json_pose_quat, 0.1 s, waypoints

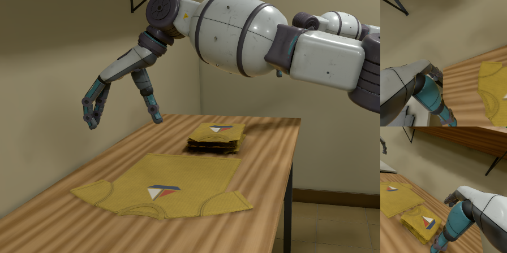R 615 -324 1089, 27 27 -93, 89 30 34, 119, tips 21 -14 152, 30 130 154, 6 130 155. L 794 555 1093, 0 0 -100, -95 -31 0, 119, tips 22 14 152, 30 -130 154, 6 -130 154. Base. Camera 355 1431 1325, 30 -92 -26, -95 -30 -4
{"right": {"position": [0.615, -0.324, 1.089], "rotation": [0.034, 0.561, 0.805, 0.189], "gripper": 0.119, "thumb": [0.021, -0.014, 0.152], "index": [0.030, 0.130, 0.154], "middle": [0.006, 0.130, 0.155]}, "left": {"position": [0.794, 0.555, 1.093], "rotation": [0.001, 0.811, -0.585, 0.002], "gripper": 0.119, "thumb": [0.022, 0.014, 0.152], "index": [0.030, -0.130, 0.154], "middle": [0.006, -0.130, 0.154]}, "base": [0.000, 0.000, 0.000]}

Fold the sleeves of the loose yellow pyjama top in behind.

{"right": {"position": [0.619, -0.327, 1.073], "rotation": [0.015, 0.579, 0.793, 0.187]}, "left": {"position": [0.794, 0.555, 1.091], "rotation": [0.000, 0.809, -0.588, 0.001]}}
